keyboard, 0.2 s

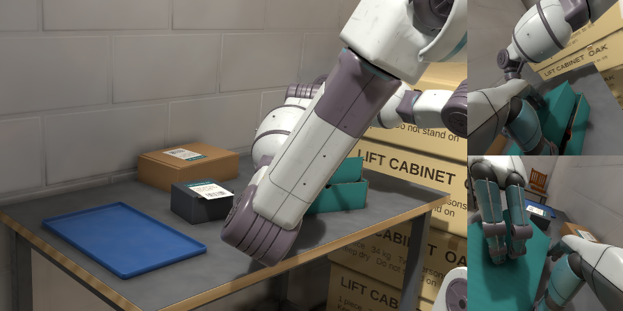R 211 507 1666, 6 99 -14, -94 1 -35, 119, tips 23 -12 152, 30 133 152, 6 130 155. L 256 448 1542, 7 98 20, -32 21 -92, 89, tips 20 -4 153, 30 -113 155, 6 -113 155. Base. Camera 571, 2 27 96, 100 -6 0

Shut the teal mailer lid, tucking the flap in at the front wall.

R> w1 thumb -1 -1 0 index 0 -1 0 L> d2 f7 s4 k1 q1 x15
